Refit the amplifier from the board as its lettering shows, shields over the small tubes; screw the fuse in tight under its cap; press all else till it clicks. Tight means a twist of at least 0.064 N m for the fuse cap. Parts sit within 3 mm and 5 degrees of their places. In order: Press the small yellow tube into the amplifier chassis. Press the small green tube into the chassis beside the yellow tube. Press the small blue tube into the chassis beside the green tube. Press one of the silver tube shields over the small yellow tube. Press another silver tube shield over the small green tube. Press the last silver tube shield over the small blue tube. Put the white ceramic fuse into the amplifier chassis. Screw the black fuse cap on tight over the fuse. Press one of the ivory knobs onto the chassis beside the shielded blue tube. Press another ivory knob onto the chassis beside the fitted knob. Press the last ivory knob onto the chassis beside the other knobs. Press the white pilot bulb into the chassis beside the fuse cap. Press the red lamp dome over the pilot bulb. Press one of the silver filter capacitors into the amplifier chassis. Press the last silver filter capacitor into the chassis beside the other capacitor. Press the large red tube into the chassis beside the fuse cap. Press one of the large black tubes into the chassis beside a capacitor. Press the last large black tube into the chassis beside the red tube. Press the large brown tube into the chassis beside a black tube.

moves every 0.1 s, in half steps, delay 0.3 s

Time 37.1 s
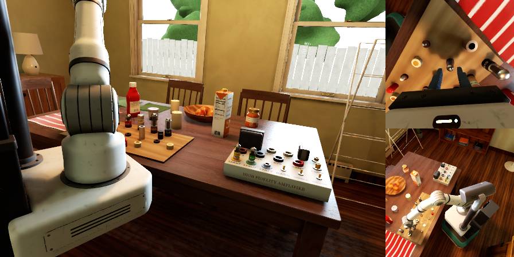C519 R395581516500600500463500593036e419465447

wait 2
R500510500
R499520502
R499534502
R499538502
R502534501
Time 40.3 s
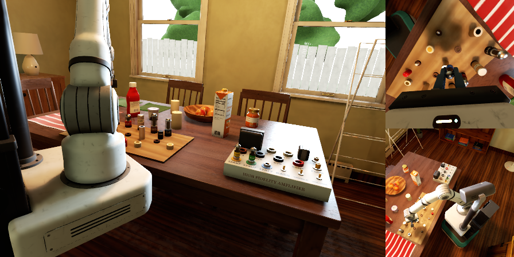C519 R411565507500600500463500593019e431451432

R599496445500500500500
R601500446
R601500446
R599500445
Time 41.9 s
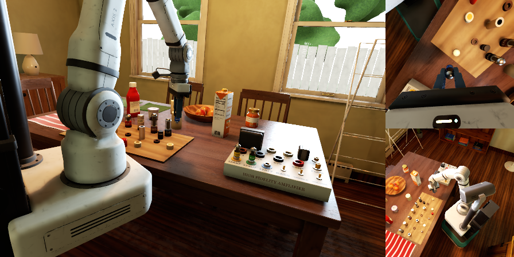C519 R495561460499600500463500593019e459439403

R603500446
R601500446
R602500448
R603500446
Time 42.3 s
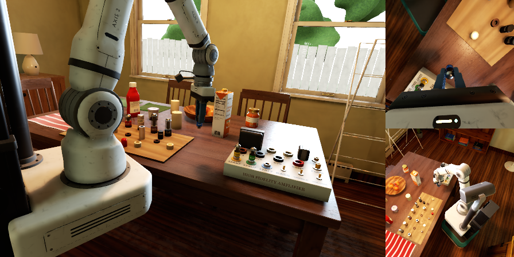C519 R516561448499600501463499593019e467441401

R603502446
R601502446
R601502446
R602506448
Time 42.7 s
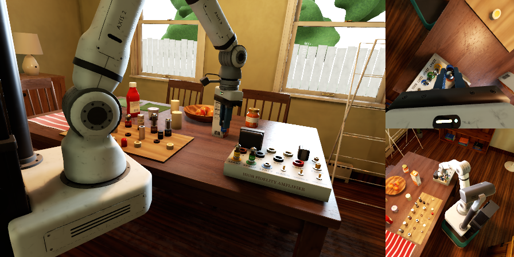C519 R537561437500600501463499593019e477444400

R598516449
R577536460
R551552472
R524550488
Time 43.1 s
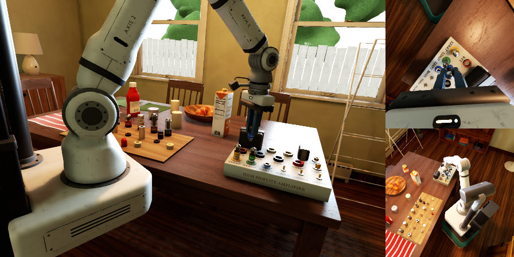C519 R559562425500600500463499593019e491449398

R509538496
R500520500
hold
hold
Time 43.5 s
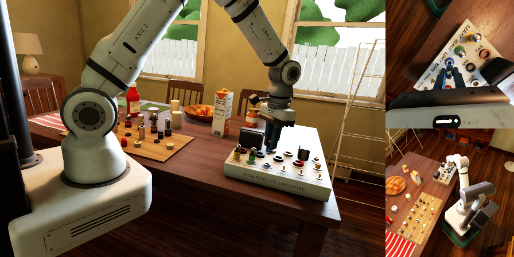C519 R568572420500600500463500593019e499455399

hold
hold
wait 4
R500506500
R501514498
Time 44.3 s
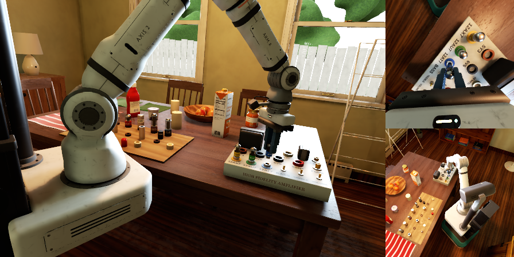C519 R568573420500600500463500593019e500455399

R501518498
R500518500
R500516500
R500516500
R500514500
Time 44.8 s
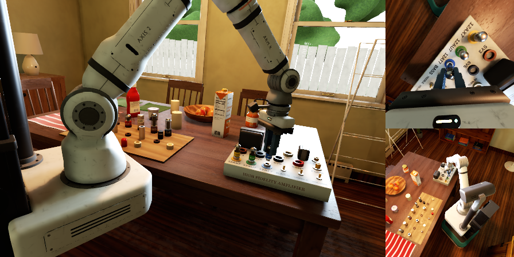C519 R568576420500600500463500593019e501456399

R500516500
R498516499
R498520499
R498522499
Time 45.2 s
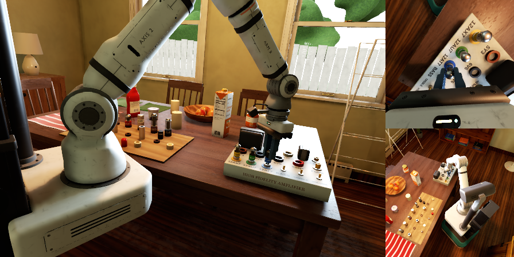C519 R568580420500600500463500593019e503457400

R498522499
hold
hold
R498508499
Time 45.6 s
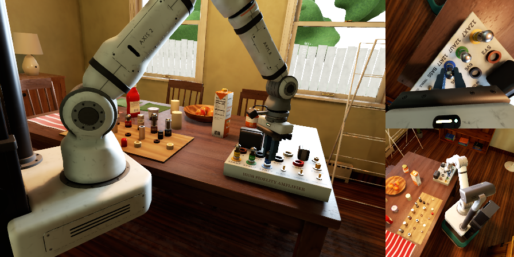C519 R568580420501600500463500593019e503458400

R498498499
R498496499
hold
hold
hold
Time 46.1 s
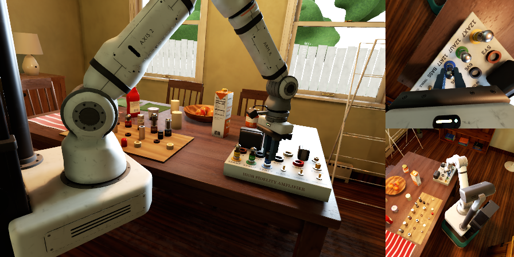C519 R568580420500600500463500593019e503457400

hold
hold
R498498499499500502512
R498500499
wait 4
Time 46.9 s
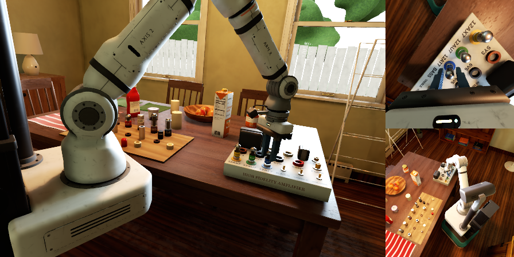C519 R568580420500600500463500593031e503458400

R500486500
R500470500
R500458500
R495456503501500498511
R469466517
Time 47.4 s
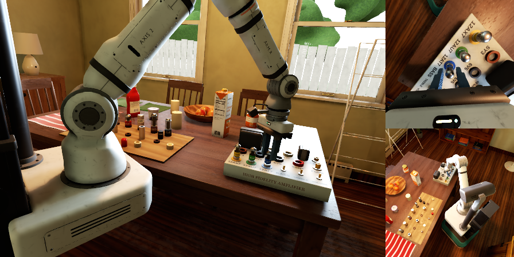C519 R568577420500600500463500593031e502456400

R438478533500500500500
R416488544
R407492548
R402494551
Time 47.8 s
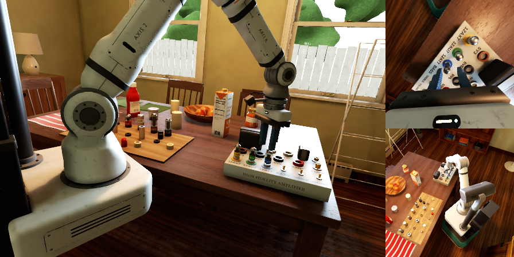C519 R561570424501600500463500593042e494451400

R402496553
R402498551
R402498551
R402498551
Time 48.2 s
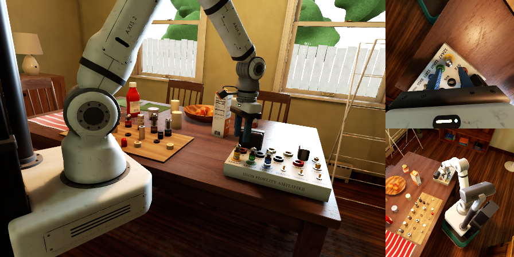C519 R541569435501600500463500593042e482446402

R404498551
R404498551
R402498553
R402500553
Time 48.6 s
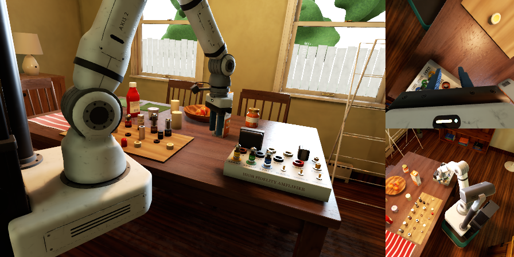C519 R520568446501600500463500593042e471442404

R403500553
R404500551499500502500
R403498553
R403498553
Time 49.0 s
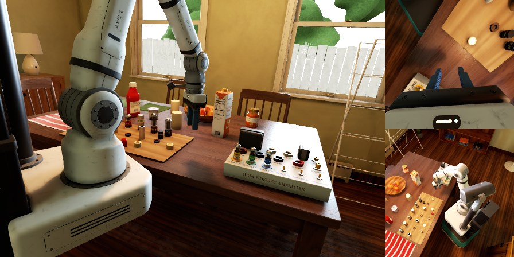C519 R499568457501600500463500593042e462441406

R403500553
R403500553
R403500553
R402500553
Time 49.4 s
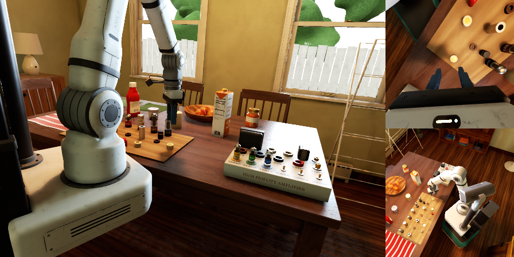C519 R479568468501600499463501593042e455441410

R402500553
R403500555
R403500555
R403502555
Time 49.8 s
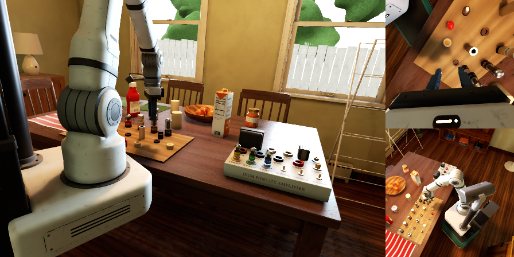C519 R458568479501600500463501593042e448442416

R402502553
R402502553
R403502553
R403504555
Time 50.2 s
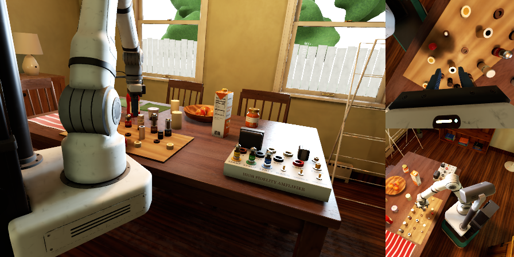C519 R437568491501600500463501593042e441445424

R401506555
R402506553
R404506551
R403508553
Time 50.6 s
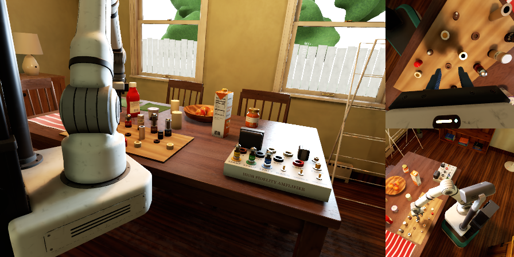C519 R416569502500600500464500593042e432451432

R403512553
R404514551
R409518549
R421526541
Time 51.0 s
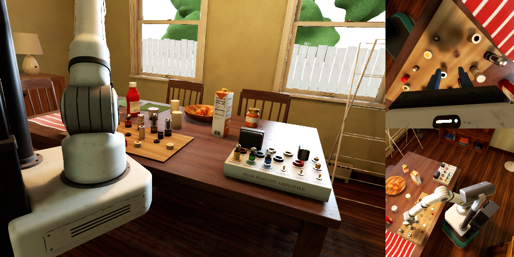C519 R396571513500600500464500593042e421459442

R440534534
R466534518
R490530506
R500516500
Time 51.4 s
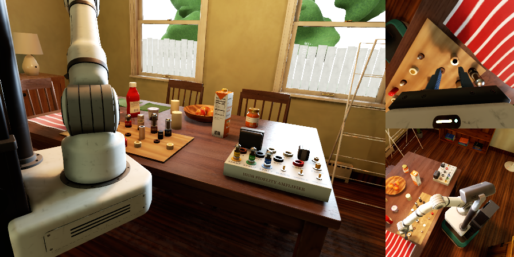C519 R379576523500600500464500593042e412470450

hold
hold
R500500500
hold
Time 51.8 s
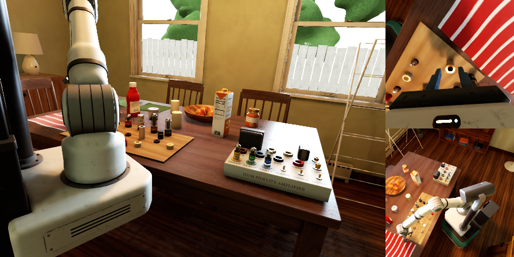C519 R377580523500600500464500593042e410473451

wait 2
R499508502
R501518504
R501530502
R500536500
R500530500
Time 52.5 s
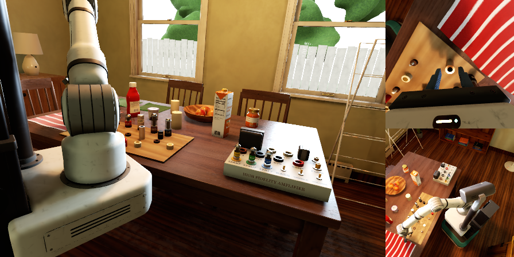C519 R377582524500600500463500593042e410474452

R500520500
hold
R500502500
R500500500500500500460
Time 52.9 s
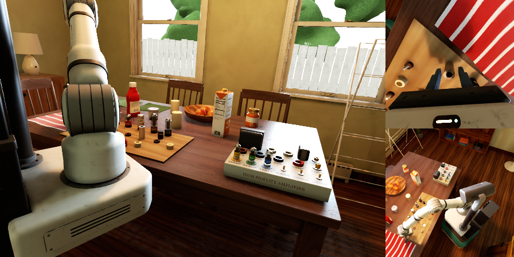C519 R377588524500600500463500593042e409477454

R500500500500500500460
R500498500500500500460
R500498500500500500460
hold
R500500500
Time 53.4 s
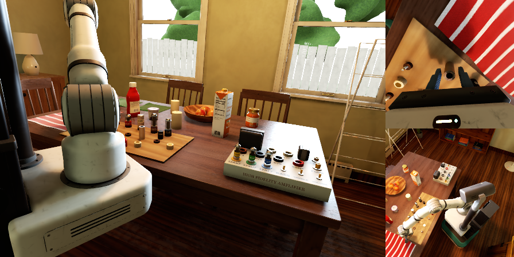C519 R377589524500600500463500593035e409477454

hold
hold
R500482500
R502460499
R512432493
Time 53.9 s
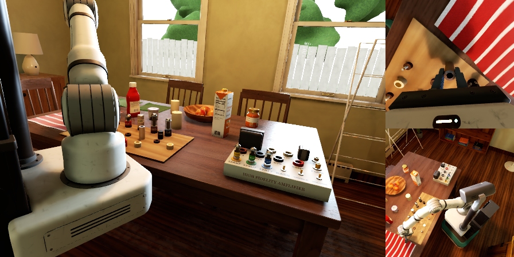C519 R377589524500600500463500593025e409477454

R527416484
R548414473
R568426462
R582442453
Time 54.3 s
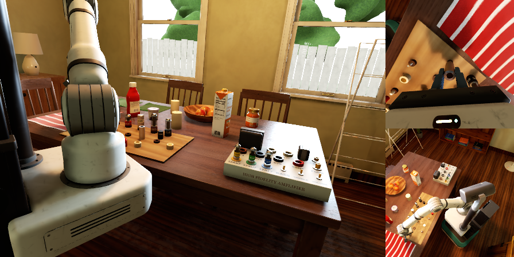C519 R379578523500600500463500593025e412469449

R592454449
R594464448
R597472447
R598478447
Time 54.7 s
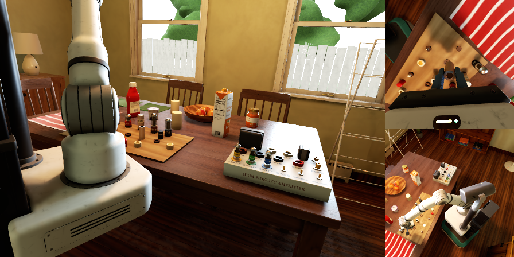C519 R394564514499600500463499593025e423456438

R599482445
R599486445
R599490445
R599492445
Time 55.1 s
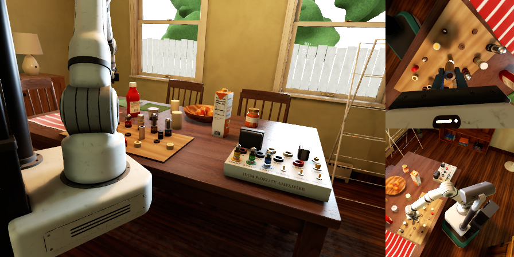C519 R415558503499600500463500593025e434447426

R599494445
R599496445
R601498446
R601500446
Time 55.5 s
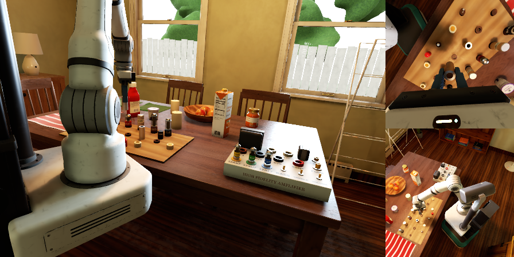C519 R436556491499600500463500593025e442442415

R601500446
R601500446
R601500446
R601500446
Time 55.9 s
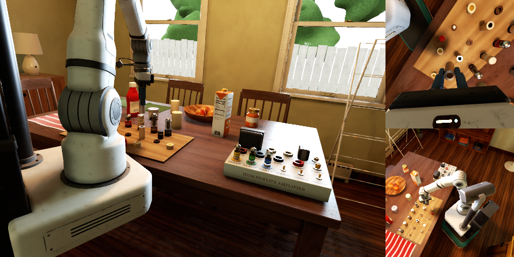C519 R457555479499600500464500593025e448439406

R601500446
R601500446
R601500446
R601502446
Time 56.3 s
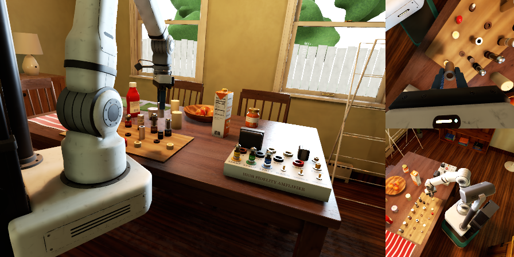C519 R478555467499600500464500593025e452438400

R601502446
R603502446
R603502446
R603502446
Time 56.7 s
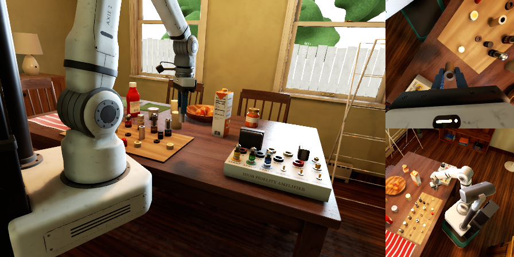C519 R499556455499600500463500593025e457438398

R601504446
R603504446
R600506448
R591510453500500500500
